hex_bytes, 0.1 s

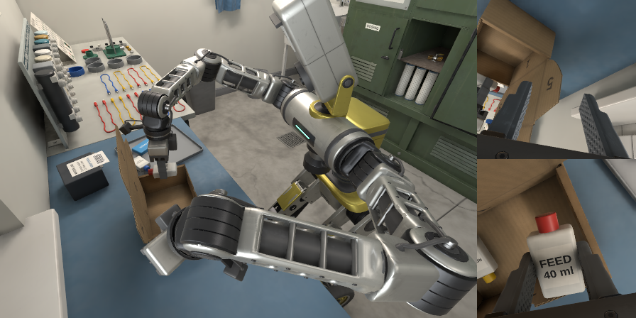R -230 514 573, -8 100 -2, -17 0 99, 41. L -134 410 267, -48 77 42, -65 1 -76, 50. Base. Camera 1428, -1 64 77, 100 2 0

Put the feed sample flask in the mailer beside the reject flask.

7E36C8882801801712AB28008008008008008008B2800800800
